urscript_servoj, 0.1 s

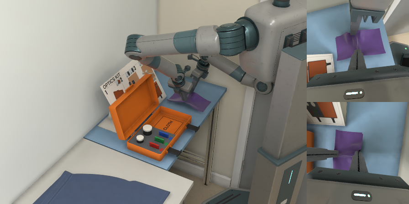R joints 13 -7 -23 92 3 -90 1, 561 6 45, 23 19 -96, 40 -91 -9, 2. L joints 73 31 -129 103 33 -27 43, 517 89 46, 20 -41 -89, -91 -41 -2, 2. Torso joints 942. Base. Camera -927 1266 1337, 68 -45 -58, -56 -83 0
servoj([0.2214, -0.1227, -0.3932, 1.6070, 0.0573, -1.5655, 0.0116]) # right
rq_move(250) # right
servoj([1.2812, 0.5432, -2.2533, 1.7992, 0.5706, -0.4745, 0.7592]) # left
rq_move(252) # left
set_torso([0.942])
set_base([0.000, 0.000, 0.0000])

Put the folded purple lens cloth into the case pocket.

servoj([0.2174, -0.1187, -0.3752, 1.6721, 0.0988, -1.6004, -0.0024]) # right
rq_move(244) # right
servoj([1.3148, 0.5657, -2.2427, 1.8677, 0.5697, -0.5310, 0.7645]) # left
rq_move(249) # left
set_base([0.000, 0.000, -0.0004])
